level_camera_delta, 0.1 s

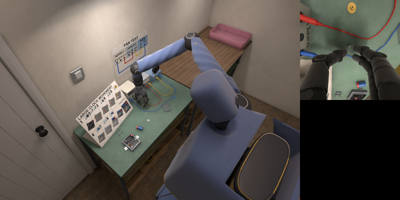R -75 1190 988, 9 99 -12, 91 -13 -39, 15, tips 0 -19 177, 15 18 178, -15 18 178. Base. Camera 1233, 0 76 65, 100 1 0

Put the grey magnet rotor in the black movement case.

R503506503501500500500t500500500 B500500500
